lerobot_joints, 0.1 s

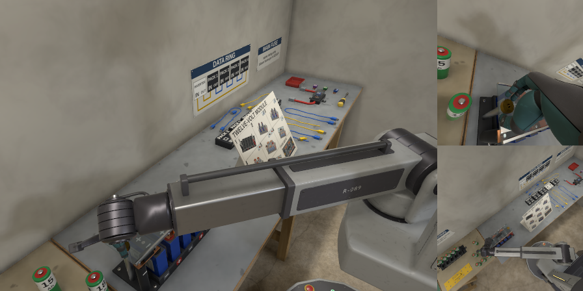R joints -50 90 201 -37 -87 84, 589 471 152, 0 -1 -100, 83 -56 1, 37, tips 14 21 122, 24 72 123, 6 73 123, -8 29 73, -17 30 64. Torso joints 698. Base. Camera 128 723 762, 46 -69 -55, -83 -55 0
{"j1.pos": -49.8, "j2.pos": 90.4, "j3.pos": 201.3, "j4.pos": -37.0, "j5.pos": -86.8, "j6.pos": 84.3, "grip.pos": 39, "thumb_x.pos": 14.0, "thumb_y.pos": 20.8, "thumb_z.pos": 121.7, "index_x.pos": 24.2, "index_y.pos": 72.3, "index_z.pos": 122.7, "middle_x.pos": 6.3, "middle_y.pos": 72.8, "middle_z.pos": 123.0, "ring_x.pos": -8.3, "ring_y.pos": 29.5, "ring_z.pos": 73.4, "little_x.pos": -17.5, "little_y.pos": 30.4, "little_z.pos": 64.1, "t1.pos": 697.6, "forward.pos": 0.0, "left.pos": 0.0, "turn_left.pos": 0.0}

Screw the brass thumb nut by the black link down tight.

{"j1.pos": -49.6, "j2.pos": 90.4, "j3.pos": 193.5, "j4.pos": -36.6, "j5.pos": -84.4, "j6.pos": 82.0, "grip.pos": 37, "thumb_x.pos": 14.9, "thumb_y.pos": 22.4, "thumb_z.pos": 121.5, "index_x.pos": 24.2, "index_y.pos": 71.8, "index_z.pos": 122.7, "middle_x.pos": 6.2, "middle_y.pos": 72.6, "middle_z.pos": 122.9, "ring_x.pos": -8.3, "ring_y.pos": 30.5, "ring_z.pos": 76.4, "little_x.pos": -17.3, "little_y.pos": 31.8, "little_z.pos": 65.6, "t1.pos": 697.6, "forward.pos": -0.1, "left.pos": 0.1, "turn_left.pos": 0.0}
